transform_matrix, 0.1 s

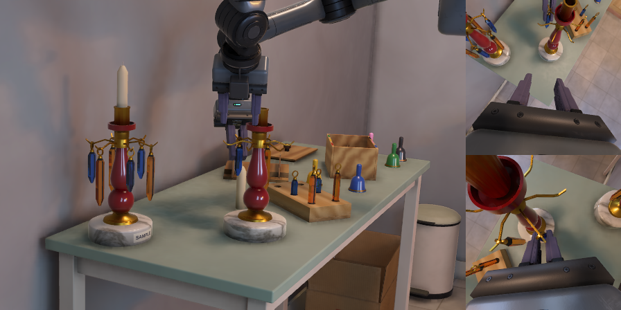R 489 38 163, -26 50 -82, 88 47 0, 15. L 414 290 295, 14 -53 -84, -97 -25 0, 46. Base. Camera 21 1584 518, 29 -93 -22, -95 -31 4
right matrix: -0.387 0.885 -0.260 0.489 0.729 0.466 0.502 0.038 0.565 0.005 -0.825 0.163; gripper: 0.015
left matrix: 0.209 -0.968 0.140 0.414 -0.813 -0.252 -0.525 0.290 0.544 -0.004 -0.839 0.295; gripper: 0.046
base: 0.000 0.000 0.000

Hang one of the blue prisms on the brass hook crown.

right matrix: -0.387 0.885 -0.260 0.490 0.728 0.466 0.502 0.038 0.565 0.005 -0.825 0.163; gripper: 0.036
left matrix: 0.209 -0.968 0.140 0.414 -0.813 -0.252 -0.526 0.290 0.544 -0.004 -0.839 0.295
